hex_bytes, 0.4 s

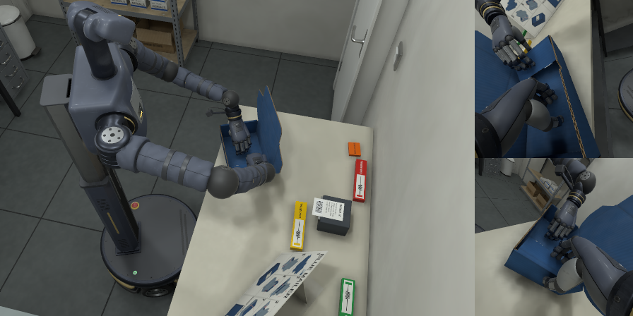R 70 1371 926, -2 99 14, -19 -14 97, 47, tips 15 15 124, 21 76 125, 4 78 125, -13 76 122, -27 79 109. L 9 1419 1082, 0 100 0, -36 0 93, 36, tips 15 -22 125, 21 -74 126, 4 -72 125, -13 -72 121, -28 -74 109. Base. Camera 1437, 1 81 59, 100 -1 0

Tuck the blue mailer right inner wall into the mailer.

7FC7C38C596D7F6801AB87FE8347FD8057C08018007CB8038007D38018007CC8038008008008008008007C58008008007FE8287FA800800800800800800800800800800800800
